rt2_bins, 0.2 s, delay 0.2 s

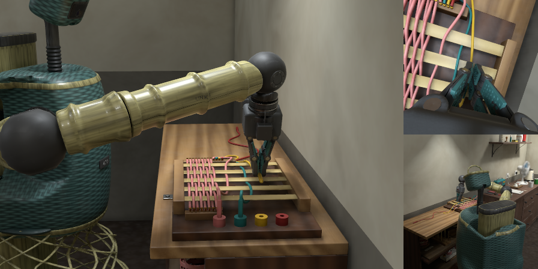R 724 -231 63, -8 25 -96, 95 32 0, 4. Base. Camera 925 -1334 432, -28 92 -26, 96 29 0

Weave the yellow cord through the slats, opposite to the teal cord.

0 128 128 133 143 133 130 254 128 128 128
